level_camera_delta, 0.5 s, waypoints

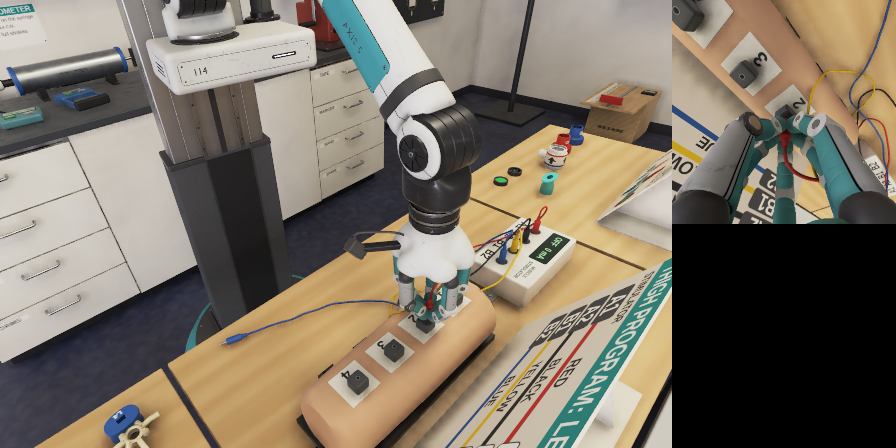R 106 437 401, 3 100 -2, 79 -1 61, 7, tips 0 -9 145, 12 0 146, 7 11 148, -6 11 148, -11 -1 146. Base. Camera 581, -3 58 82, 100 6 0

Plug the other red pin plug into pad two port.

R500511502500500500493t500516493i492497497m495490494r504490495l506498498 B500500500
